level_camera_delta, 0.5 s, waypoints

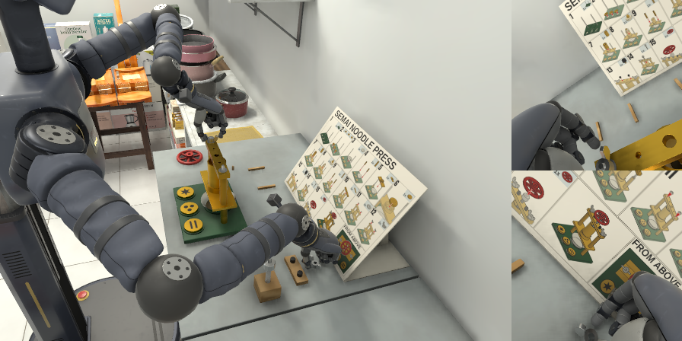R 178 709 618, 0 100 0, 88 0 47, 15, tips 15 25 124, 15 68 126, 7 43 74, -10 40 66, -21 39 60. L -110 514 899, 0 100 0, -91 0 -42, 19, tips 15 -27 125, 15 -77 125, 6 -44 74, -10 -40 66, -21 -39 60. Base. Camera 726, 2 57 82, 100 -4 0

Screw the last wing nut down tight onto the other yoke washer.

R500504500500500500501t500499500i500501500m500500500l501500500 L500500500500533500491t500495499i500507499m500500500r500500500l500500500 B500500500
